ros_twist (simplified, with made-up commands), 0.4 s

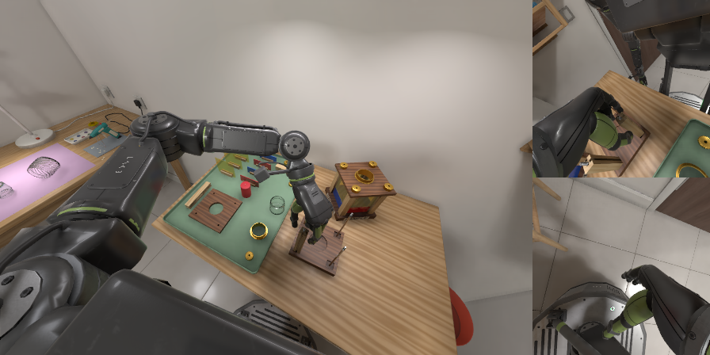R -64 -311 445, 37 52 -77, -37 -67 -64, 96, tips 15 -12 123, 21 106 124, 4 106 125, -13 107 122, -28 104 102. L 317 2 989, -15 4 -99, 56 83 -5, 25, tips 15 -19 124, 15 -75 126, 6 -43 74, -10 -40 66, -22 -39 59. Base. Head 19 48. Camera 94 26 1423, 63 22 -74, 32 -95 0

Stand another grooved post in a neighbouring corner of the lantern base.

right_twist: {linear: {x: 0.001, y: -0.001, z: 0.000}, angular: {x: 0.00, y: 0.00, z: 0.00}}
right_gripper: {position: 0.096}
right_thumb: {thumb_x: 0.000, thumb_y: 0.000, thumb_z: 0.000}
right_index: {index_x: 0.000, index_y: 0.000, index_z: 0.000}
right_middle: {middle_x: 0.000, middle_y: 0.000, middle_z: 0.000}
right_ring: {ring_x: 0.000, ring_y: 0.000, ring_z: 0.000}
right_little: {little_x: 0.000, little_y: 0.000, little_z: 0.000}
left_twist: {linear: {x: -0.002, y: -0.006, z: 0.000}, angular: {x: -0.01, y: 0.00, z: -1.57}}
left_gripper: {position: 0.025}
left_thumb: {thumb_x: 0.000, thumb_y: 0.000, thumb_z: 0.000}
left_index: {index_x: 0.000, index_y: 0.000, index_z: 0.000}
left_middle: {middle_x: 0.000, middle_y: 0.000, middle_z: 0.000}
left_ring: {ring_x: 0.000, ring_y: 0.000, ring_z: 0.000}
left_little: {little_x: 0.000, little_y: 0.000, little_z: 0.000}
cmd_vel: {linear: {x: 0.000, y: 0.000}, angular: {z: 0.000}}
head: {pan: 0.00, tilt: 0.00}
